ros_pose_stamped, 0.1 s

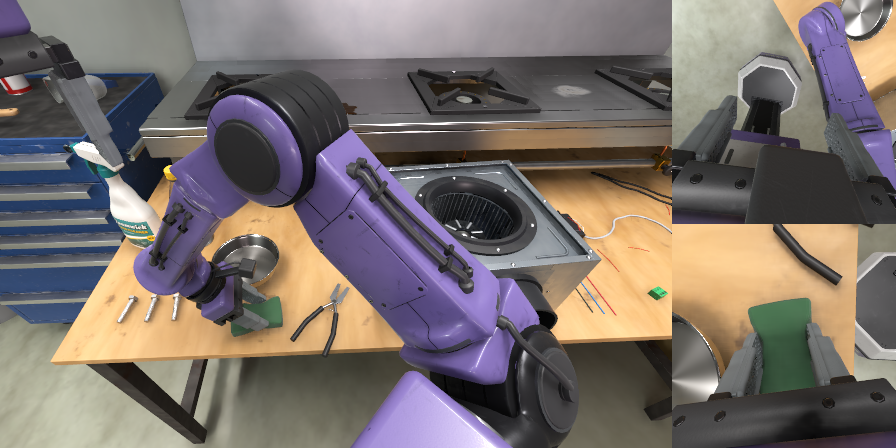R 443 -198 24, -28 -41 -87, -83 55 0, 47. L 421 -52 441, 0 0 -100, 0 -100 0, 94. Camera 106 -61 584, 49 -53 -69, -74 -68 0
right_pose: {position: {x: 0.4426, y: -0.1985, z: 0.0245}, orientation: {x: 0.456, y: -0.852, z: 0.122, w: 0.228}}
right_gripper: {position: 0.0469}
left_pose: {position: {x: 0.4210, y: -0.0517, z: 0.4407}, orientation: {x: 1.000, y: 0.000, z: 0.000, w: 0.000}}
left_gripper: {position: 0.0940}

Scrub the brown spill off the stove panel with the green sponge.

right_pose: {position: {x: 0.4424, y: -0.1988, z: 0.0242}, orientation: {x: 0.456, y: -0.852, z: 0.121, w: 0.228}}
right_gripper: {position: 0.0461}
left_pose: {position: {x: 0.4209, y: -0.0518, z: 0.4409}, orientation: {x: 1.000, y: 0.000, z: 0.000, w: 0.000}}
